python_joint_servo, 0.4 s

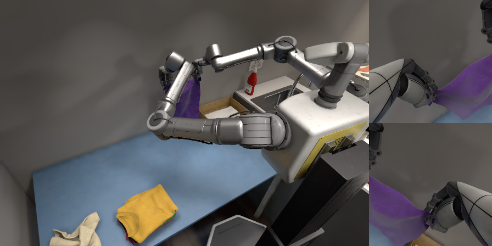R joints 99 22 -95 78 64 -59 81, 771 102 412, 3 0 -100, 99 15 3, 2, tips 18 45 132, 25 63 135, 7 63 135, -11 59 131. L joints 50 46 -30 100 38 -89 46, 750 299 413, 4 1 -100, -99 -10 -4, 0, tips 18 -47 133, 26 -62 136, 7 -62 136, -11 -55 132. Torso joints 906. Base. Camera -291 675 1081, 68 -33 -66, -39 -92 5
right.servo_j([1.722, 0.386, -1.650, 1.357, 1.111, -1.033, 1.409])
right.gripper.move(0.002)
right.move_thumb(0.018, 0.045, 0.132)
right.move_index(0.025, 0.063, 0.135)
right.move_middle(0.007, 0.063, 0.135)
right.move_ring(-0.011, 0.059, 0.131)
left.servo_j([0.866, 0.802, -0.520, 1.745, 0.665, -1.548, 0.809])
left.gripper.move(0.000)
left.move_thumb(0.018, -0.047, 0.133)
left.move_index(0.026, -0.062, 0.136)
left.move_middle(0.007, -0.062, 0.136)
left.move_ring(-0.011, -0.055, 0.132)
torso.move(0.906)
base.move(0.000, 0.000, 0.000)

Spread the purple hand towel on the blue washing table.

right.servo_j([1.723, 0.386, -1.650, 1.358, 1.111, -1.034, 1.410])
right.gripper.move(0.000)
right.move_thumb(0.020, 0.065, 0.123)
right.move_index(0.023, 0.048, 0.129)
right.move_middle(0.006, 0.056, 0.132)
right.move_ring(-0.011, 0.058, 0.131)
left.move_thumb(0.020, -0.068, 0.123)
left.move_index(0.023, -0.046, 0.129)
left.move_middle(0.006, -0.053, 0.132)
base.move(0.000, 0.000, 0.001)
